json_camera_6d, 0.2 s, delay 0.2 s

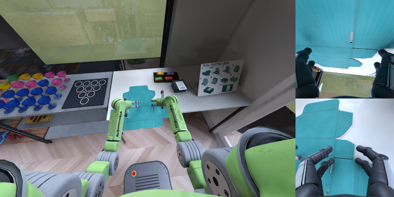R 82 36 880, -28 6 96, 96 -6 29, 60, tips 18 -38 146, 18 38 147, -18 36 146, -18 -38 146. L -163 55 875, 7 5 100, -100 6 7, 126, tips 19 88 137, 18 -88 138, -18 -88 138, -18 88 138. Base. Head -7 52. Camera 1505, 0 -62 -79
{"right": {"position": [0.082, 0.036, 0.880], "rotation": [-0.077, -0.996, 0.044, 0.956, -0.061, 0.287], "gripper": 0.060, "thumb": [0.018, -0.038, 0.146], "index": [0.018, 0.038, 0.147], "middle": [-0.018, 0.036, 0.146], "ring": [-0.018, -0.038, 0.146]}, "left": {"position": [-0.163, 0.055, 0.875], "rotation": [0.060, 0.997, -0.054, -0.996, 0.064, 0.067], "gripper": 0.126, "thumb": [0.019, 0.088, 0.137], "index": [0.018, -0.088, 0.138], "middle": [-0.018, -0.088, 0.138], "ring": [-0.018, 0.088, 0.138]}, "base": [0.000, 0.000, 0.000], "head": [-0.119, 0.902]}

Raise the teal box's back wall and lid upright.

{"right": {"position": [0.078, 0.008, 0.880], "rotation": [-0.020, -0.995, 0.096, 0.949, 0.012, 0.316], "gripper": 0.060, "thumb": [0.018, -0.038, 0.146], "index": [0.018, 0.038, 0.147], "middle": [-0.018, 0.039, 0.147], "ring": [-0.018, -0.038, 0.147]}, "left": {"position": [-0.145, 0.061, 0.847], "rotation": [0.084, 0.996, 0.020, -0.996, 0.083, 0.021], "gripper": 0.126, "thumb": [0.019, 0.087, 0.138], "index": [0.018, -0.088, 0.138], "middle": [-0.018, -0.088, 0.138], "ring": [-0.018, 0.088, 0.138]}, "base": [0.000, 0.000, 0.000], "head": [-0.117, 0.901]}
